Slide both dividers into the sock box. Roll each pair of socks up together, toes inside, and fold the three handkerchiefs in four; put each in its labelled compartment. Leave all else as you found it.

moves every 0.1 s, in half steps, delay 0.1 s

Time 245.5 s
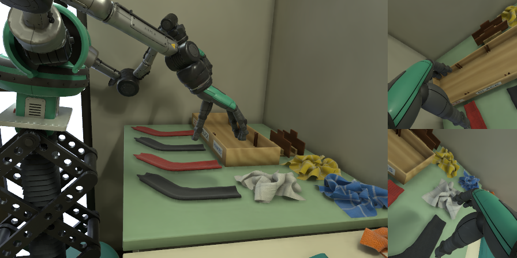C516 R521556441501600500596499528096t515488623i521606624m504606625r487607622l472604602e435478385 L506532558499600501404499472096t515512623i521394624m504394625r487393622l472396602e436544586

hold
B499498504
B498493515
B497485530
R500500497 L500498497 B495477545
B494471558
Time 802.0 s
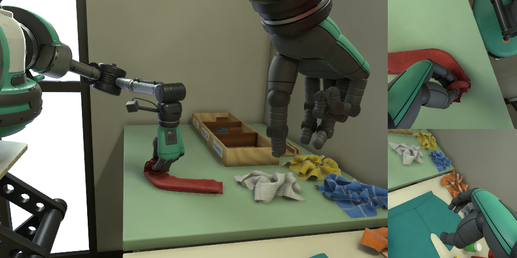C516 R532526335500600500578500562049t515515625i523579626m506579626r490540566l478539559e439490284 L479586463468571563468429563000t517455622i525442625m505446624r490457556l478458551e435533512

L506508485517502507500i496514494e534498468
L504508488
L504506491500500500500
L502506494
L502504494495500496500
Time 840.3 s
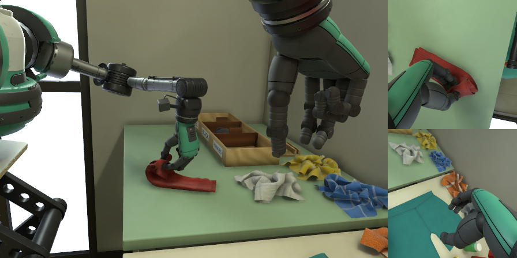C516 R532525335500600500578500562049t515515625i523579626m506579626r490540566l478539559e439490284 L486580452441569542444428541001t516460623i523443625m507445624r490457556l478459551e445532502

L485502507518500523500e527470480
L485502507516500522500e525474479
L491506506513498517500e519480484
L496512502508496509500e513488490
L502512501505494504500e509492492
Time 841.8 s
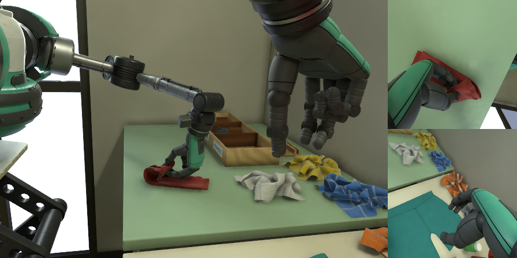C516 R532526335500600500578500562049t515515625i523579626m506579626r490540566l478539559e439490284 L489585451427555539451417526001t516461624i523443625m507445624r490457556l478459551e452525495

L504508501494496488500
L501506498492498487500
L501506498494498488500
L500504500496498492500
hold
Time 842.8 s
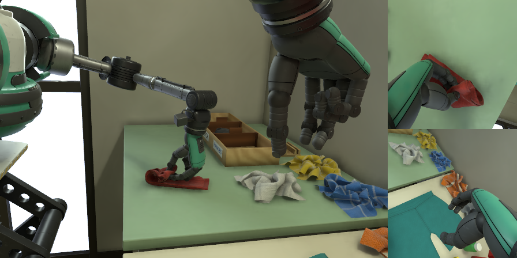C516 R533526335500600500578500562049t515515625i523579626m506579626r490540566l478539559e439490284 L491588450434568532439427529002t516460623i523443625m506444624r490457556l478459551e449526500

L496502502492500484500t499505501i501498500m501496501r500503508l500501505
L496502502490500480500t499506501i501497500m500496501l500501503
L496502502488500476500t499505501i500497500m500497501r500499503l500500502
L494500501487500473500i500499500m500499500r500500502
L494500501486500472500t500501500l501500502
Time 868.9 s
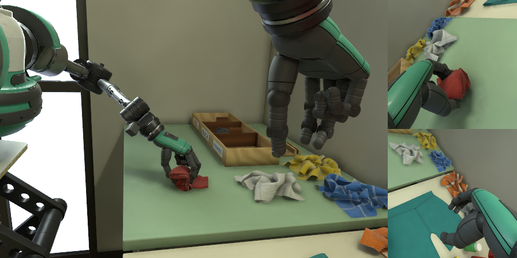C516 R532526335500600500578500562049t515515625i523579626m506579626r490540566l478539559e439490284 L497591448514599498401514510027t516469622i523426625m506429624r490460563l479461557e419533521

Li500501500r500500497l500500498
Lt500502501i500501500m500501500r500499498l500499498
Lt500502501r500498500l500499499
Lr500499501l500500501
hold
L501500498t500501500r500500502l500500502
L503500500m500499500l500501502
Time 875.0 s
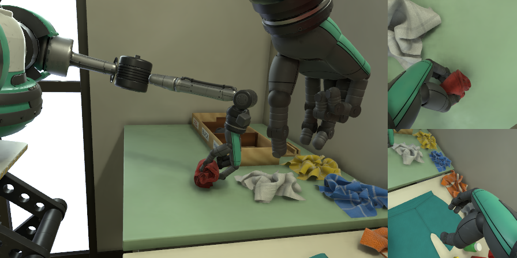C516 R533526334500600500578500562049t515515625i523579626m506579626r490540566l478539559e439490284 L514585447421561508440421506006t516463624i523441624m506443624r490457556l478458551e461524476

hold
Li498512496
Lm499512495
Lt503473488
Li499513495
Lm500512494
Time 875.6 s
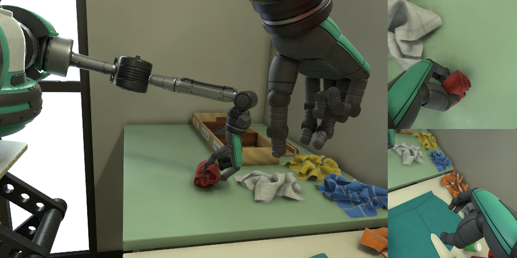C516 R532526335500600500578500562049t515515625i523579626m506579626r490540566l478539559e439490284 L515586447422562508439421506006t516463624i523441625m505443625r490457556l478458551e461525475

L500500500501500496500t502475489i498512496m500511495r500500501l500500501
L503502500498500489500t500486494i498506498m501506497r500502503
L504504498497500483500t499500499i500499500m501498500r500502506l500501504
L504504498497500480500t499504500i501498501m501495501r500502508l501502505
L504502498498500476500t499505500i501497500m500494500r500501507e484498548
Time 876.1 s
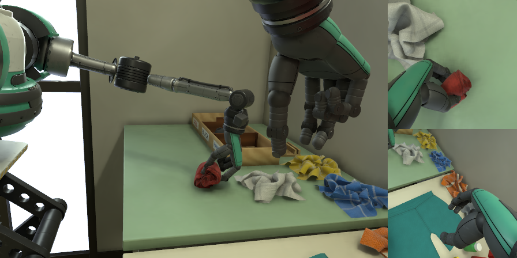C516 R532526335500600500578500562049t515515625i523579626m506579626r490540566l478539559e439490284 L516587447427568507432427507011t516466624i524439625m506441625r490459560l478459554e459525479

L503502500497500473500t499504500i500498500m500496500
L500500500495500469500t499504500i500497500m500497500l500500502
L497498500497500468500t500502500i500498500m500499500
L497498500497500468500m500499500l500500502
L497500500497500468500
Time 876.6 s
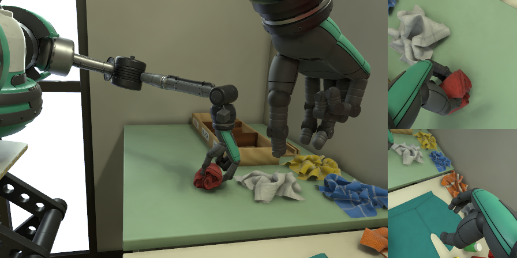C516 R532526335500600500578499562049t515515625i523579626m506579626r490540566l478539559e439490284 L517587446447584506416446508021t515472624i524435625m507435625r490460566l478460558e454526492

L499500502495500469500i500499500m500499500
L499498502495500469500l501501501
L497498500495500469500t500501500i500498500m500499500
L496498499495500469500
L496498499495500469500t500502500m500498500e469500535
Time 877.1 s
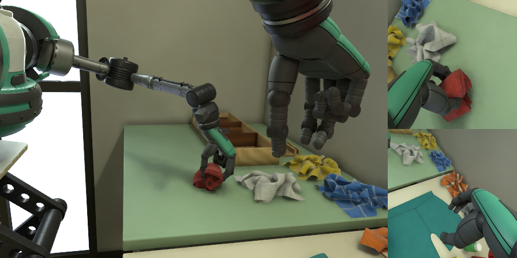C516 R532526335500600500578500562049t515515625i523579626m506579626r490540566l478539559e439490284 L518588447471596503405471510023t515472624i524434625m507434625r490460566l479461560e446527503

L494498501497500470500
L494498501497500470500t500502500i499499500m500498500
L494498501497500470500
L494498501497500470500t500502500i500498500m500499500
L496498499497500470500
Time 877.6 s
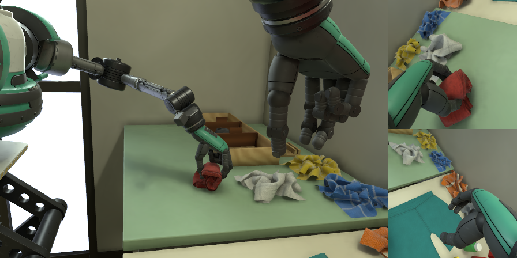C516 R532526335500600500578500562049t515515625i523579626m506579626r490540566l478539559e439490284 L518587446497600501401497510028t515475624i523432625m507431625r490460566l479461560e438528511

L496500499495500469500t500502500i500498500m500498500
L494500501495500469500
L494498501497500478500
L498498499498500489500
hold
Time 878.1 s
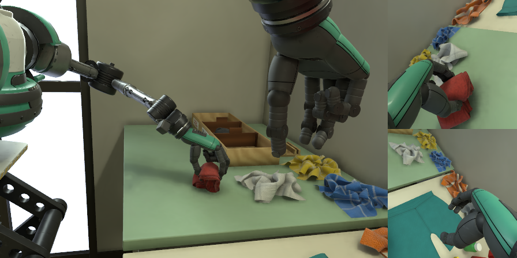C516 R532525335500600500578499562049t515515625i523579626m506579626r490540566l478539559e439490284 L518587446520598498403520510032t514477624i523430625m507429625r490460566l479461560e431532515

L500500500
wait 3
L500500500
L500504500
L501508498
L503510500
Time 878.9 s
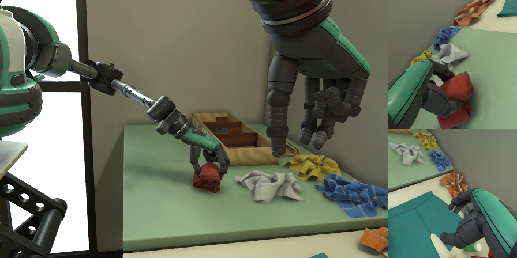C516 R532526335500600500578500562049t515515625i523579626m506579626r490540566l478539559e439490284 L518587446521598498403521510032t514477624i523430625m507429625r490460566l479461560e430533515

L503510500
L502510501
L500510500
L501508498t501500500
L501508498
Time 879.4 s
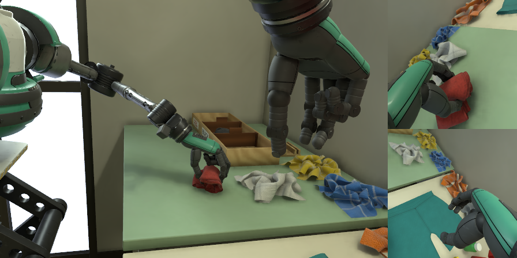C516 R532526335500600500578500562049t515515625i523579626m506579626r490540566l478539559e439490284 L518590446521598498403521510032t514477624i523430625m507429625r490460566l479461560e430534515

hold
hold
hold
L502492501500500503500t501503501i500498500m500499500
L503480500501500506500t501504501i500497500m500497500
L503470500501500508500t501505501
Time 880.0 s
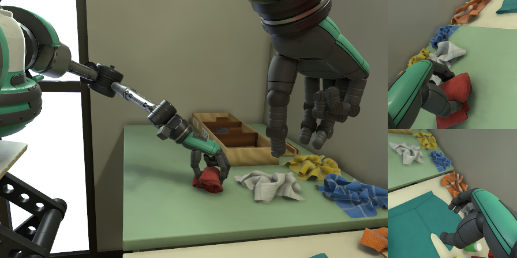C516 R532526335500600500578499562049t515515625i523579626m506579626r490540566l478539559e439490284 L518590446520598498402520510032t515477624i523429625m507429625r490460566l479461560e431534515

L501468498500498510500t500503500
L497468500501500508500t500502500i500497500m500498500
L494474501501500508500i500498500
L493478502501500508500t500503500i500496500m500497500
L493480500500500510500t500501500i500499500m500498500
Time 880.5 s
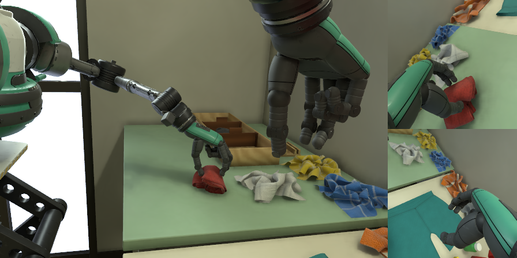C516 R532526335500600500578499562049t515515625i523579626m506579626r490540566l478539559e439490284 L518583446513599499401513510041t515481625i524425625m507425625r490460566l479461560e433530515

L493478500501500508500t500504500i500496500m500496500
L493478500501500508500
L494486501
hold
hold
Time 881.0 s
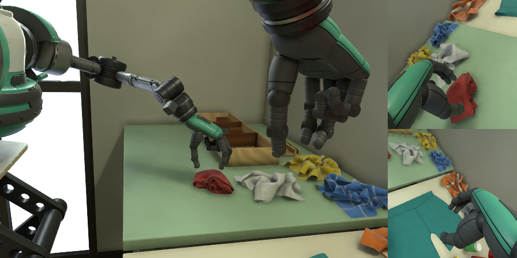C516 R532526335500600500578500562049t515515625i523579626m506579626r490540566l478539559e439490284 L516578446506600500401506510050t515486625i524421625m507421626r490460566l479461560e434527515

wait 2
L502500501t500502500i500498500m500498500
L503502502499496502500
L503504502t500504500i500496500m500496500
L503504502500494503500
L504504505t500504500i500496500m500496500
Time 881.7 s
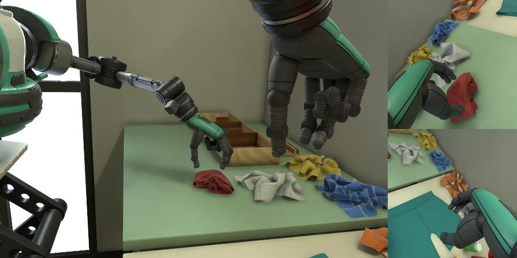C516 R532526335500600500578500562049t515515625i523579626m506579626r490540566l478539559e439490284 L517579447505600499400505508054t515488625i524418625m507418626r490460566l479461560e434528514

L504504505500494503500t500505500i500496500m500496500
L502504504500494503500t500505500i500495500m500495500e505494496
L503504502t500505500i500495500m499495500
L503504502502496501500t500505500i500495500m499495500
L503506502500494503500t500505500i500496500m500495500
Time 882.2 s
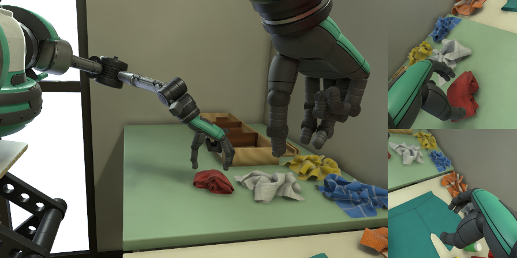C516 R532525335500600500578499562049t515515625i523579626m506579626r490540566l478539559e439490284 L517580448503600500400503504068t515495625i524411626m507411626r490460566l479461560e436527514

L503504502t500506499i500494500m500494500
L505504504499496502500
L502506504500494503500t500506500i500494500m500494500
L502504504500494503500
L503506502t500504500i500496500m500496500
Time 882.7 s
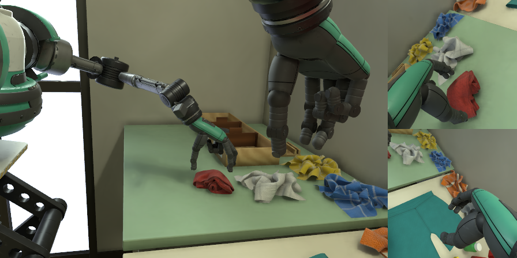C516 R532526335500600500578500562049t515515625i523579626m506579626r490540566l478539559e439490284 L518581449501600500400501499085t515503624i524403626m506403626r490460566l479461560e437528513

L502508501500498500500t500503500m500497500
L500512500t500504499i500497500m500496500
L498512499
L500512500t500503499i500496499m500496500
L500510500
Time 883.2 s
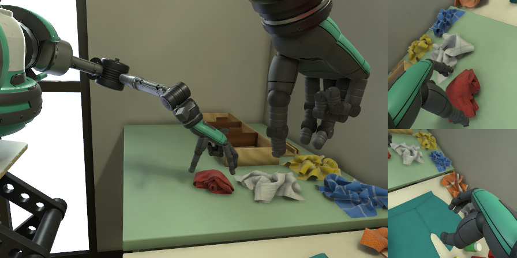C516 R532526335500600500578500562049t515515625i523579626m506579626r490540566l478539559e439490284 L519584449500600500400500497096t515509624i524397625m506397626r490460566l479461560e437529512

L500512500
L498512499
L500512500
L500512500
L499512502
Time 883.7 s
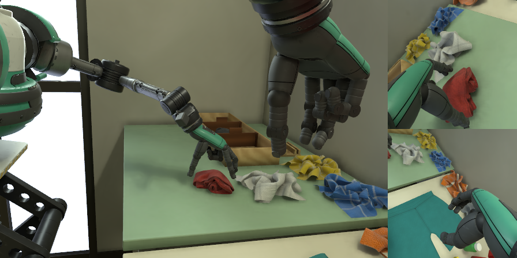C516 R532526335500600500578500562049t515515625i523579626m506579626r490540566l478539559e439490284 L519587449500600500400500497096t514511623i524394624m506395626r490460566l479461560e437530511

L499512502
L500510500
L500512500
L500512500
L500512500
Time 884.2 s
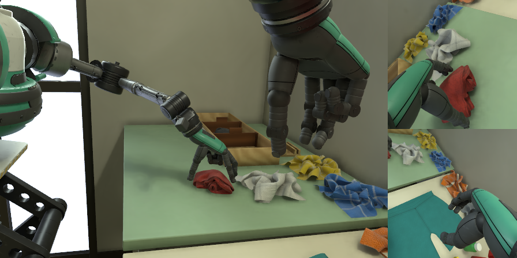C516 R532526335500600500578500562049t515515625i523579626m506579626r490540566l478539559e439490284 L519590449500600500400500497096t514511623i524394624m506395626r490460566l479461560e436531511

L500510500
L500508500
hold
hold
hold
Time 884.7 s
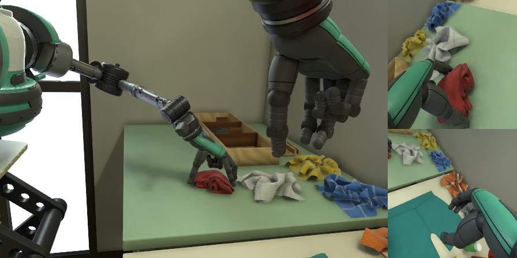C516 R532526335500600500578500562049t515515625i523579626m506579626r490540566l478539559e439490284 L519592449500600500400500497096t514511623i524394624m506395626r490460566l479461560e436532511

hold
Lt501496501i500504501m500503499
Li500505501m500504499
Li500503501m500499500
Lt500492502i500502501m500501501l500500499
L500500500t500490502i500504501m500503501r500500497l500500497
L500502500t500491501m500505500
Lt500493500i500503500m500504500r500500497l501500497
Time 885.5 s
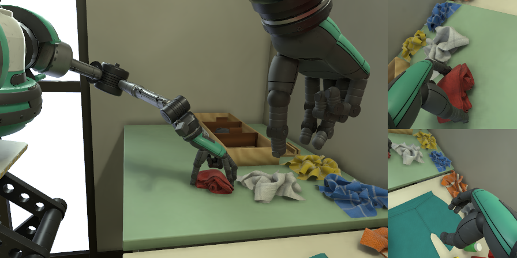C516 R532526335500600500578500562049t515515625i523579626m506579626r490540566l478539559e439490284 L519592449500600500400500497088t515502626i524400626m506398626r490460565l479461558e436532511

Lt500498500m500501500r500500497l501499497
Lm500501500
Lt500502500r500499498l500499498
L497500500t500503499i500499500m500499500
Lr500499500l500500501
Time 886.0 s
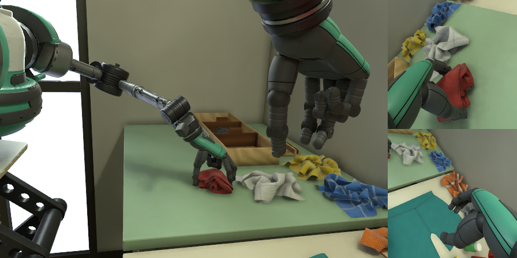C516 R532526335500600500578500562049t515515625i523579626m506579626r490540566l478539559e439490284 L519593449500600500400500497080t515497626i524403626m506402626r490460560l479460554e436533511

Lt500503499r500499501
L500500500r500500502l500500502
Lr500500502l500501502
Lr500500502l500501502
L500502500t500501500
Lr500500502l500500501
L500500500
Li500499499m500499500
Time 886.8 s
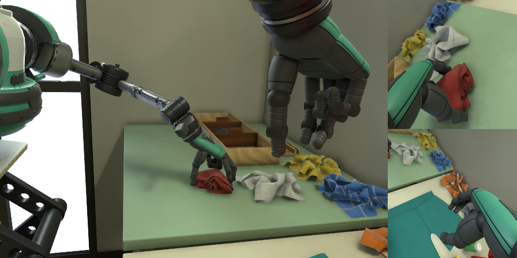C516 R532526335500600500578499562049t515515625i523579626m506579626r490540566l478539559e439490284 L518593449501600500400501497085t515502625i524402626m506400626r490459564l478461557e436533511

Ll501500501
Lt500501500m500500499
Lt500500499i500503500m500503500r500500502l500500502
Lt500497500i500502500m500501500r500500501l500500501
Lt500492501i500504501m500503501r500500499l500500499
Lt500488501i500506501m500506500r500500497l501500497
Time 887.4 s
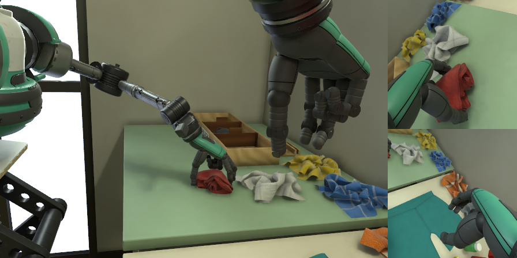C516 R532526335500600500578500562049t515515625i523579626m506579626r490540566l478539559e439490284 L519593449500600500400500497083t515500624i524404625m506402625r490459566l479461559e436533511

Lt500489501
Lt500491500i500505500m500505500r500500497l501500497
Lt500492500i500504500m500504500r499500497
Lt500493499i500504500m500504500l500500498
Lt500493499i500505500m500505500r500500497l500500498
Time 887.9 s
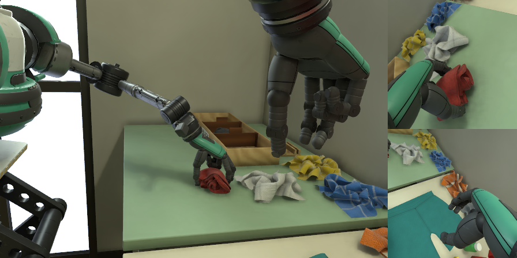C516 R532526335500600500578499562049t515515625i523579626m506579626r490540566l478539559e439490284 L518593449500600500400500497063t515489625i524411626m506409625r490460561l479461555e436533511

L500500500t500493499i500506499m500505499l500499498
Lt500492499i500507499m500507499r500499497l500499498
Li500506499m500506499l500499498
Li500505500m500505500
Lt500499500m500504500r500499499l500499500
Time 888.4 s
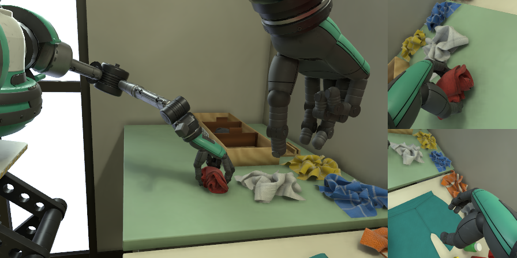C516 R532526335500600500578500562049t515515625i523579626m506579626r490540566l478539559e439490284 L518593449500600500400500497044t515479624i524420625m506418624r490459557l479460552e436533511

Lr500499501
Lt500501500i500502500r500500502l500500502
Lm500501501r500500503l501501503
L500500500r500501503l501501503
Lr500501503l501501503
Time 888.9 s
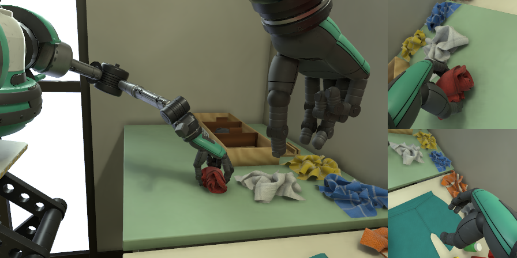C516 R532526335500600500578500562049t515515625i523579626m506579626r490540566l478539559e439490284 L518593449500600500400500497042t515479624i524423625m506421625r490459560l479460554e436533511

L500502500r500501503
Ll500500502
Lr500500502
Lt500501501l500500501
L500500500t500502501i500499500l500501501
Lt500504500i500498500r500500502l500500501
Lt500506500l500500502
